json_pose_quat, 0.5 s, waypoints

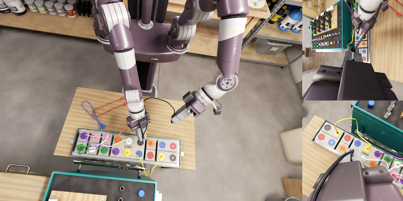R 563 50 152, 59 25 -77, 57 -80 17, 11. L 511 170 319, 43 -56 -71, -78 18 -60, 11. Base. Camera 706 28 873, -42 6 -90, -8 99 11
{"right": {"position": [0.563, 0.050, 0.152], "rotation": [0.022, -0.887, -0.313, -0.339], "gripper": 0.011}, "left": {"position": [0.511, 0.170, 0.319], "rotation": [0.023, -0.518, 0.767, -0.378], "gripper": 0.011}, "base": [0.000, 0.000, 0.000]}

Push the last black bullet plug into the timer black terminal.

{"right": {"position": [0.567, 0.042, 0.086], "rotation": [0.084, -0.910, -0.313, -0.259], "gripper": 0.000}, "left": {"position": [0.542, 0.216, 0.279], "rotation": [-0.031, -0.648, 0.675, -0.351], "gripper": 0.000}}
